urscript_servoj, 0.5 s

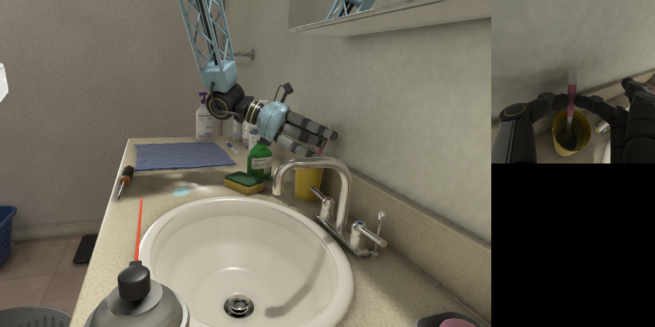R joints 31 57 20 107 37 -67 56, 824 -361 148, 60 -73 -31, -74 -66 14, 6, tips 0 -18 157, 30 95 176, 0 11 160, -30 95 176. Torso joints 569. Camera 250 -875 323, 53 79 -30, 84 -55 4
servoj([0.5401, 1.0016, 0.3527, 1.8660, 0.6527, -1.1656, 0.9844])
rq_move(244)
set_thumb([0.000, -0.018, 0.157])
set_index([0.030, 0.095, 0.176])
set_middle([0.000, 0.011, 0.160])
set_ring([-0.030, 0.095, 0.176])
set_torso([0.569])

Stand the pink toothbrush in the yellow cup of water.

servoj([0.5381, 1.0194, 0.3487, 1.8607, 0.6429, -1.1726, 0.9941])
rq_move(255)
set_thumb([0.000, -0.014, 0.155])
set_middle([0.000, 0.002, 0.155])
